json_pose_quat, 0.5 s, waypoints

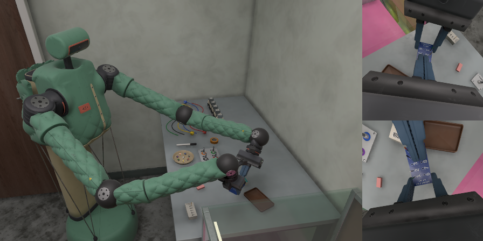R 1004 -46 120, 8 35 -93, 98 -22 1, 40. L 1022 5 153, -15 -69 -70, -98 22 0, 0. Camera 1194 -897 988, -40 76 -51, 89 45 -3
{"right": {"position": [1.004, -0.046, 0.120], "rotation": [0.111, -0.768, -0.615, -0.144], "gripper": 0.040}, "left": {"position": [1.022, 0.005, 0.153], "rotation": [0.299, 0.578, -0.720, 0.242], "gripper": 0.000}}

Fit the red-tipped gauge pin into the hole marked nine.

{"right": {"position": [1.004, -0.045, 0.121], "rotation": [0.112, -0.768, -0.614, -0.145], "gripper": 0.030}, "left": {"position": [1.022, 0.006, 0.153], "rotation": [0.298, 0.581, -0.720, 0.237], "gripper": 0.010}}
